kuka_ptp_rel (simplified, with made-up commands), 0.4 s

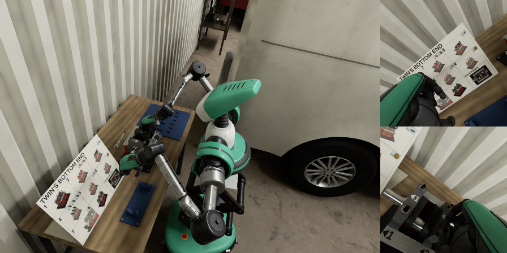R joints 136 31 -119 125 74 -68 98, 448 -39 176, -1 0 -100, 100 -3 -1, 1, tips 18 35 106, 19 57 108, 6 45 63, -10 41 56, -22 42 51. L joints 102 101 -64 134 90 -81 33, 380 340 282, 0 1 -100, -100 1 0, 22, tips 15 -21 124, 15 -72 125, 6 -43 74, -10 -40 66, -21 -39 60. Torso joints 229. Base. Camera 96 935 1112, 9 -77 -63, -96 -23 14

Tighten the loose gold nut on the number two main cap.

R: PTP_REL {A1 -3.85, A2 -16.89, A3 2.60, A4 -17.28, A5 19.89, A6 -24.69, A7 39.35}
R: GRIP(0.0)
R: SET_ring({ring_x 0.4, ring_y 1.7, ring_z -0.7})
L: PTP_REL {A1 -0.03, A2 -0.07, A3 -0.01, A4 0.11, A5 -0.09, A6 -0.03, A7 0.15}
